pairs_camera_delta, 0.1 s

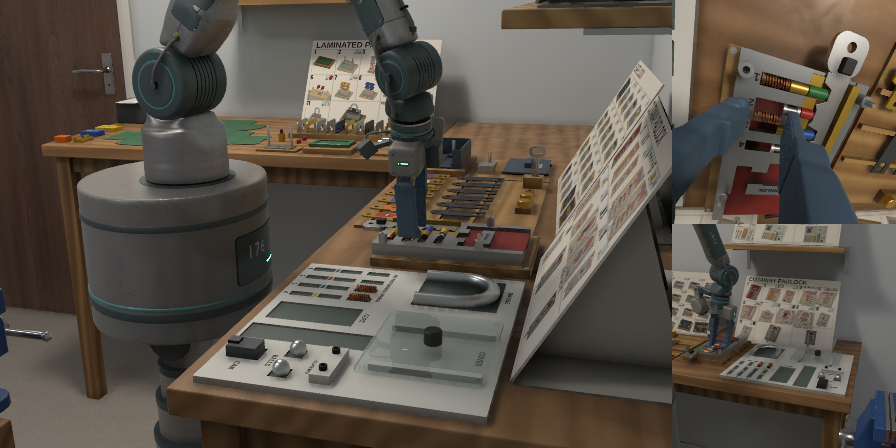R 128 -6 1270, 9 89 46, 31 -46 83, 35. Base. Camera 423, -3 -96 -29

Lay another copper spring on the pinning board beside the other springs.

position x=+1 y=+9 z=+3 rotation rx=+0.0 ry=-0.1 rz=+0.0 | base forward=+0 left=+0 turn_left=+0.0
